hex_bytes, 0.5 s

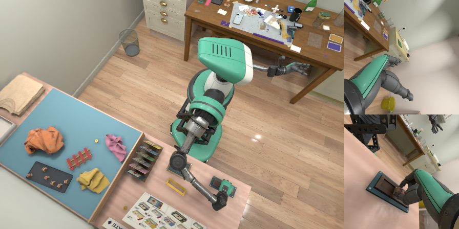R 332 1349 81, 23 97 3, 46 -14 88, 4, tips 16 33 124, 17 60 126, 6 45 63, -10 43 56, -22 42 51. L 894 1061 797, 86 -18 -48, -52 -27 -81, 96, tips 15 12 123, 21 -106 124, 4 -106 125, -13 -107 122, -28 -104 102. Base. Camera 1390, -1 91 41, 100 1 0

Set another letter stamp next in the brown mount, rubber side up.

7D97F68307CE82580FF157E571684B7E58DA848800800800800800800800800800800800800800800800000800800800800800800800800800800800800800800800800800800
